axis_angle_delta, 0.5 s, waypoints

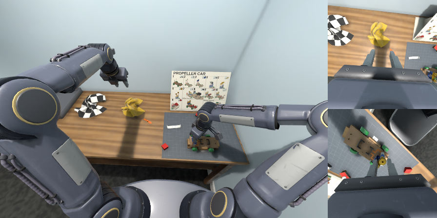R 383 -164 122, 0 0 -100, -70 72 0, 28. L 569 254 331, 41 0 -91, 0 -100 0, 43. Base. Camera 51 4 727, 66 3 -75, 5 -100 0

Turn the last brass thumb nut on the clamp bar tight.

right position: 0.0 0.0 0.0; rotation: 0.00 0.01 -1.00 48.1; gripper: 1.4
left position: 0.0 0.0 -0.1
base: 0.0 0.0 0.0
